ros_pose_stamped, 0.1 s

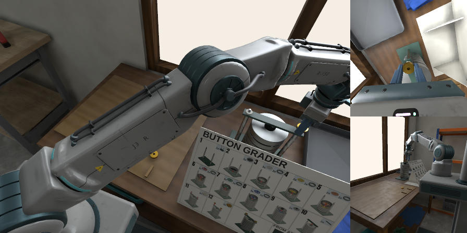R 541 -506 248, 0 0 -100, -92 39 0, 29. Base. Camera 59 -265 753, 59 21 -78, 35 -94 2
pose: {position: {x: 0.5409, y: -0.5058, z: 0.2480}, orientation: {x: -0.553, y: 0.833, z: 0.001, w: 0.001}}
gripper: {position: 0.0290}
base: {forward: 0.0000, left: 0.0000, turn_left: 0.000}

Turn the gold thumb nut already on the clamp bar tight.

pose: {position: {x: 0.5420, y: -0.5078, z: 0.2479}, orientation: {x: -0.319, y: 0.948, z: -0.001, w: -0.001}}
gripper: {position: 0.0193}
base: {forward: 0.0001, left: -0.0001, turn_left: 0.000}
